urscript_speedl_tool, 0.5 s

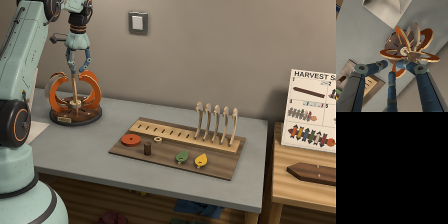R -345 591 1515, -12 99 -2, 17 4 99, 23, tips 0 -20 146, 17 10 147, -17 10 147. Base. Camera 831, 1 45 89, 100 -3 0

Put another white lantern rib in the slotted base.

speedl(in_tool([-0.240, -0.032, -0.014, -0.06, -0.07, 0.99]), a=5)
rq_move(213)
set_thumb([0.000, 0.000, 0.000])
set_index([0.000, 0.000, 0.000])
set_middle([0.000, 0.000, 0.000])
set_base([0.000, 0.000, 0.000])
